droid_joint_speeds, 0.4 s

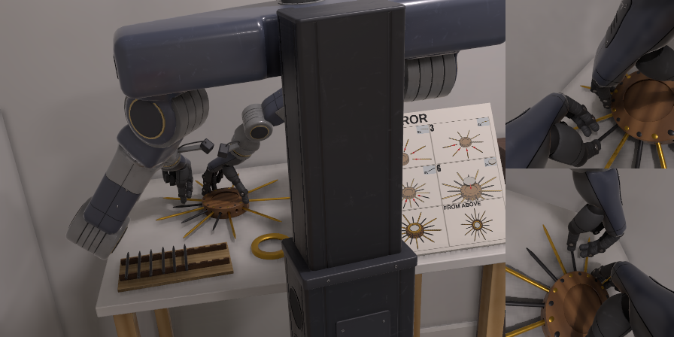R joints 4 84 -122 70 64 -27 49, 534 81 833, -2 0 -100, 74 67 -1, 96, tips 15 -19 119, 21 110 123, 4 108 124, -13 103 122, -28 101 104. L joints 50 39 -73 89 29 -63 10, 551 181 845, 1 3 -100, -96 29 0, 11, tips 15 -34 124, 24 -60 126, 6 -60 125, -10 -40 64, -21 -39 58. Torso joints 603. Base. Camera -773 248 1479, 90 -17 -40, -22 -97 -9

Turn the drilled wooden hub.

[0.01, 0.00, 0.01, 0.03, -0.07, -0.02, 0.07, 0.00, 0.004, -0.016, -0.006, 0.000, 0.017, -0.006, 0.000, 0.006, -0.002, 0.000, 0.003, 0.000, 0.000, 0.000, 0.000, 0.44, 0.14, -0.03, 0.12, 0.83, -0.11, -1.08, 0.89, 0.000, 0.000, 0.000, 0.000, 0.000, 0.000, 0.000, 0.000, 0.000, 0.000, -0.003, 0.005, 0.000, -0.001, 0.002, 0.000, 0.000, 0.000, 0.000]
